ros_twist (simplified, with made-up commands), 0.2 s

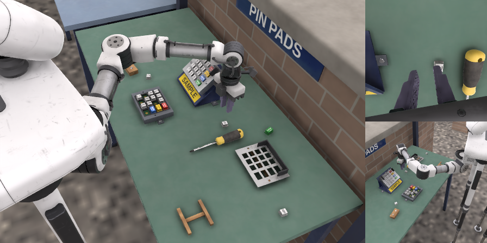R 769 4 71, 0 -1 -100, -9 -100 1, 24. Base. Camera 107 -564 913, 43 53 -73, 78 -62 1

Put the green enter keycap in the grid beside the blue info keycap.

twist: {linear: {x: 0.137, y: -0.238, z: 0.000}, angular: {x: -0.03, y: -0.02, z: 0.14}}
gripper: {position: 0.024}
cmd_vel: {linear: {x: 0.000, y: 0.000}, angular: {z: 0.00}}
